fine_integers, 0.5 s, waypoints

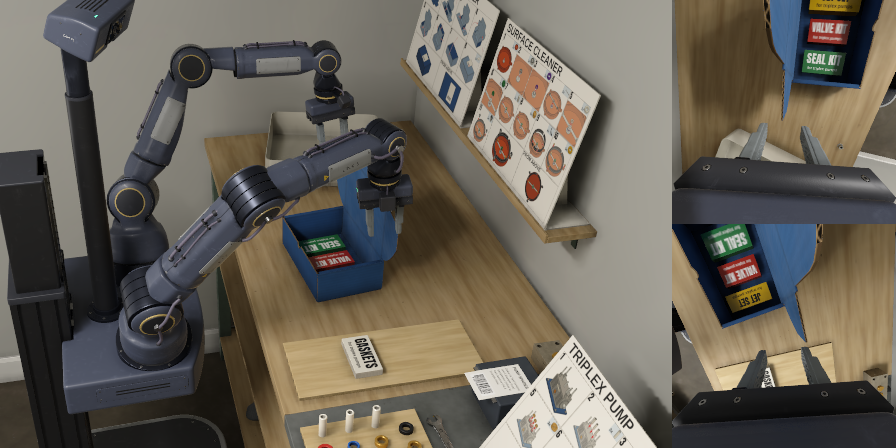R 563 -152 1077, 9 6 -99, 98 -16 8, 48. L 559 234 1084, 11 -5 -99, -99 -10 -11, 46. Base. Camera -1 -1623 2102, 25 80 -54, 96 -27 4
56324,-15234,107749,23724,20322,1650,4824,55924,23380,108363,-22907,20883,-1886,4648,0,0,0

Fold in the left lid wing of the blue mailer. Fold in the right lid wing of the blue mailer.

59421,-15764,108420,21009,23036,1974,4524,55947,23392,108345,-22935,20859,-1886,4648,-7,-19,-1
